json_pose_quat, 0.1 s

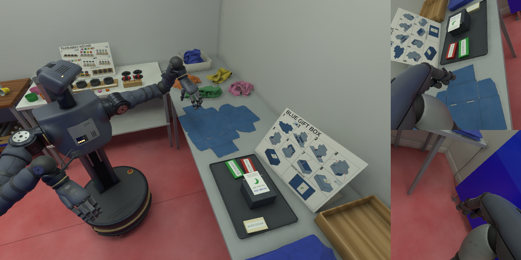R 494 -151 142, 0 0 -100, 97 26 0, 96, tips 15 -12 123, 21 106 124, 4 106 125, -13 107 122, -28 104 102. L 373 505 251, 0 0 -100, -100 0 0, 96, tips 15 12 123, 21 -106 124, 4 -106 125, -13 -107 122, -28 -104 102. Base. Camera 1070 -110 867, -54 52 -66, 70 72 -2
{"right": {"position": [0.494, -0.151, 0.142], "rotation": [0.000, -0.609, -0.794, 0.000], "gripper": 0.096, "thumb": [0.015, -0.012, 0.123], "index": [0.021, 0.106, 0.124], "middle": [0.004, 0.106, 0.125], "ring": [-0.013, 0.107, 0.122], "little": [-0.028, 0.104, 0.102]}, "left": {"position": [0.373, 0.505, 0.251], "rotation": [0.000, 0.707, -0.707, 0.000], "gripper": 0.096, "thumb": [0.015, 0.012, 0.123], "index": [0.021, -0.106, 0.124], "middle": [0.004, -0.106, 0.125], "ring": [-0.013, -0.107, 0.122], "little": [-0.028, -0.104, 0.102]}, "base": [0.000, 0.000, 0.000]}

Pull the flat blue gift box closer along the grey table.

{"right": {"position": [0.494, -0.150, 0.142], "rotation": [0.000, -0.608, -0.794, 0.001]}, "left": {"position": [0.373, 0.506, 0.251]}, "base": [0.005, 0.000, 0.052]}
